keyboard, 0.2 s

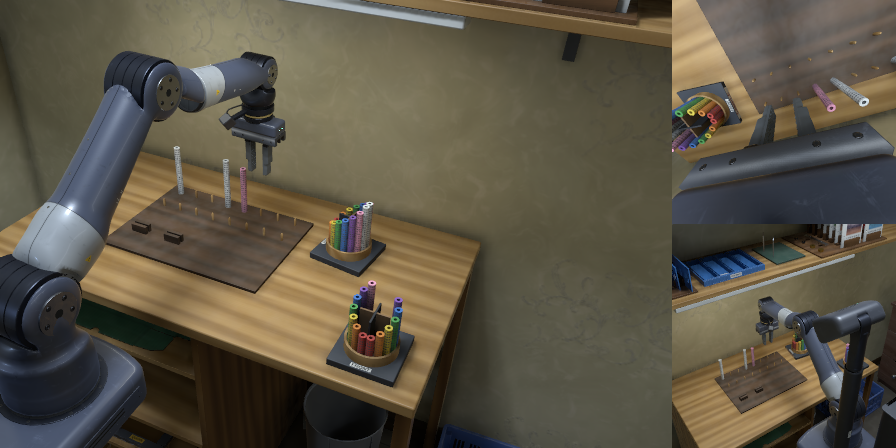R -140 659 1216, 0 100 0, -90 0 44, 28. Base. Camera 831, 3 55 83, 100 -5 0

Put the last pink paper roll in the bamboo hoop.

> a25 f3 w37 q3
